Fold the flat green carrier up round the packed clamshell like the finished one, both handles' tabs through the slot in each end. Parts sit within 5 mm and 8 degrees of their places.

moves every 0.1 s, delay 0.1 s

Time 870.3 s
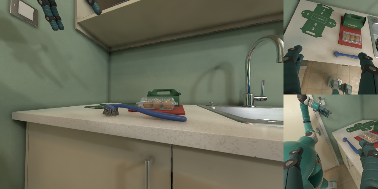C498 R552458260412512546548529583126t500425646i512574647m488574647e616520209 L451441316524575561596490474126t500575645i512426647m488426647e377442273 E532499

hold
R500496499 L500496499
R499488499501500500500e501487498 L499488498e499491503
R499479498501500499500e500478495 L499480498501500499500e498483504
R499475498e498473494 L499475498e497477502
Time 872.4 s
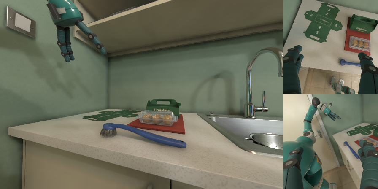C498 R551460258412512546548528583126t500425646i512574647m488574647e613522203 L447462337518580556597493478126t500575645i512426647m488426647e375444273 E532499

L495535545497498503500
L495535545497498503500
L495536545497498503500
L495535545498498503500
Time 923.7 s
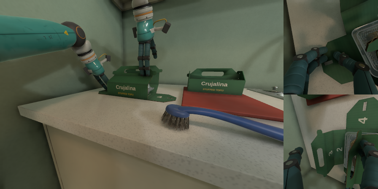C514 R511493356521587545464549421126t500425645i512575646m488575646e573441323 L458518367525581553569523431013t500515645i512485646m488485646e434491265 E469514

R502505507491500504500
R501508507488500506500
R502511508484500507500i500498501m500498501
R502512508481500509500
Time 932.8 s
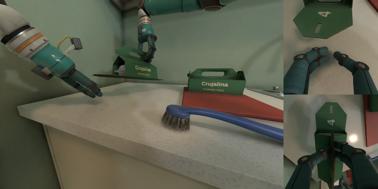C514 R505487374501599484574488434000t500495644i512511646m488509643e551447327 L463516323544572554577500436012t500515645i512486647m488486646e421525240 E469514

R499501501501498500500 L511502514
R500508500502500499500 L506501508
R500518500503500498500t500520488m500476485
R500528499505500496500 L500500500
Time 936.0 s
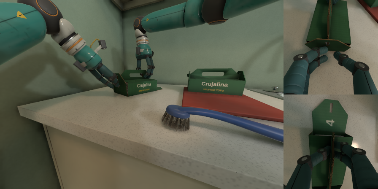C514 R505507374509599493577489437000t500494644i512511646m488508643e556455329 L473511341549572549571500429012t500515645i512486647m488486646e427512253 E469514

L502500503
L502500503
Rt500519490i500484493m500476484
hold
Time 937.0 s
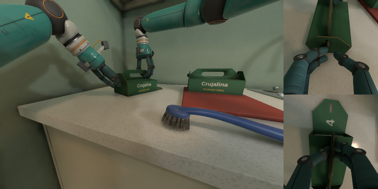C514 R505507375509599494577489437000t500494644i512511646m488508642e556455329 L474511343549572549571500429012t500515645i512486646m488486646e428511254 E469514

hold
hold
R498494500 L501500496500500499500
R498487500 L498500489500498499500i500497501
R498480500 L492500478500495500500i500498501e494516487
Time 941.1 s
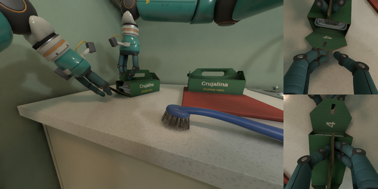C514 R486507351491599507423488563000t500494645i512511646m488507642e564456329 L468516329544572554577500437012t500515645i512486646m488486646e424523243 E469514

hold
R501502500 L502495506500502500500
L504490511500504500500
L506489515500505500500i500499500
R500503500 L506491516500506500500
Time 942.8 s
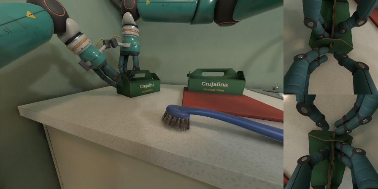C514 R487507351491599508423488563000t500494645i512511646m488507642e564456329 L476510342550572548570499428012t500515645i512487646m488486646e429511255 E469514

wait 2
R499502499t500511495i500493498m500487493 L497498496501501500500t500509500i500486502m500491500
R499501498t500500501i500499500m500499500 L490495490t500514500i500478501m500486500
R499500498t500498500i500501500m500501500 L481493483501501499500i500484500m500488500
R499498499t500497500i500502500m500502500 L476492478i500495499
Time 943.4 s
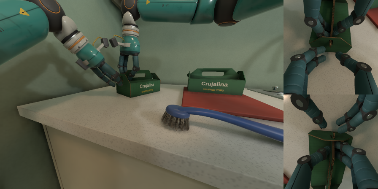C514 R487507351491599507423488563000t500493645i512512647m488508643e564456328 L474509340550572548569500428028t500522645i512476647m488479646e427512254 E469514

R499493499t500496499i500503499m500503499 L474491476501501499500i500502499e484509486
R500486500t500489500i500508500m500510501 L475491477501501499500i500503500
R501476500t500481500i500515500m500520503 L479493481500501499500i500502500
R500466500m500517503e497484497 L484495486500501499500
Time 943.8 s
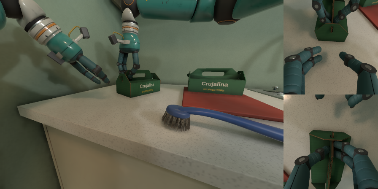C514 R487504350491599507423489563010t500487645i512515646m488513643e564455328 L464505330552570549569501427040t500529645i512471646m488472647e420515248 E469514

R500462500t500490500i500508500m500510502e496480496 L492497492
R500465500m500502501
R500473500
R500481500
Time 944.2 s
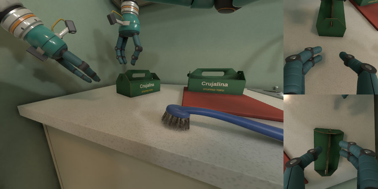C514 R487489350491599508423488563039t500472645i512528647m488528646e562447327 L459504326553569549568500427040t500529645i512472647m488472647e417516245 E469514

R500491500
hold
hold
hold
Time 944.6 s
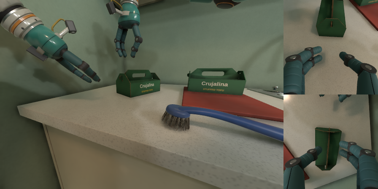C514 R487484350491599507423488563040t500471645i512528647m488528646e561445326 L459504326553569549568500427040t500529645i512472647m488472647e417516245 E469514

hold
hold
R501500499
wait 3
L499500500
hold
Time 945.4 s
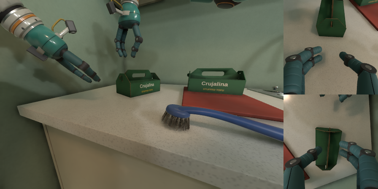C514 R487484350491599508423488563040t500471645i512528647m488528646e562445326 L459504326553569549568500427040t500529645i512472647m488472647e417516245 E469514

hold
hold
hold
hold
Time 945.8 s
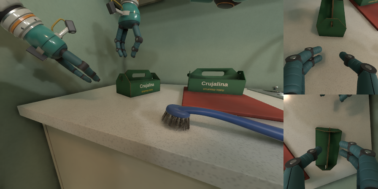C514 R487484350491599507423489563040t500471645i512528647m488528646e562445326 L459504326553569549568500427040t500529645i512472647m488472647e417516245 E469514

hold
hold
hold
hold
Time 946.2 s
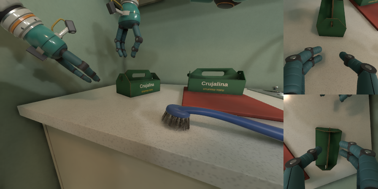C514 R487484350491599507423489563040t500471645i512528647m488528646e562445326 L459504326553569549568500427040t500529645i512472647m488472647e417516245 E469514

done
